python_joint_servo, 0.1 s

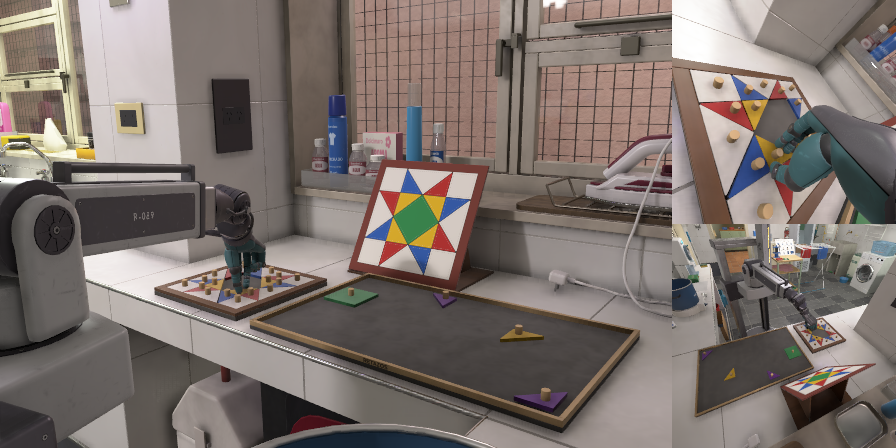R joints -5 82 27 13 -47 -22, 649 95 899, 0 0 -100, 93 36 0, 20, tips 15 30 122, 24 65 123, 7 65 122, -8 32 78, -18 32 70. Torso joints 666. Base. Camera -388 -659 1307, 87 44 -21, 44 -90 -3
arm.servo_j([-0.082, 1.439, 0.027, 0.232, -0.826, -0.388])
arm.gripper.move(0.020)
arm.move_thumb(0.015, 0.030, 0.122)
arm.move_index(0.024, 0.065, 0.123)
arm.move_middle(0.007, 0.065, 0.122)
arm.move_ring(-0.008, 0.032, 0.078)
arm.move_little(-0.018, 0.032, 0.070)
torso.move(0.666)
base.move(0.000, 0.000, 0.000)

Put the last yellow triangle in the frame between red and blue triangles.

arm.servo_j([-0.082, 1.441, 0.027, 0.231, -0.828, -0.388])
arm.gripper.move(0.021)
arm.move_thumb(0.015, 0.030, 0.121)
arm.move_index(0.024, 0.066, 0.123)
arm.move_middle(0.006, 0.066, 0.123)
arm.move_ring(-0.008, 0.031, 0.077)
arm.move_little(-0.018, 0.032, 0.071)
